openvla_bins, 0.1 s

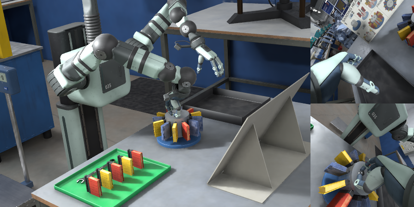R 70 48 1708, 11 92 37, -46 -28 84, 5, tips 14 27 90, 16 51 92, 6 38 52, -8 36 47. L 220 -126 1885, 10 92 38, -76 -17 62, 81, tips 13 10 103, 18 -89 104, 3 -89 105, -11 -90 102. Base. Camera 784, -9 -92 -37

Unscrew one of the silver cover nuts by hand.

128 128 128 132 161 141 20 128 127 128 128 129 128 128 128 128 128 128 128 128 128 128 128 128 128 255 128 128 128 128 128 128 128 128 128 128 128 128 128 128 128
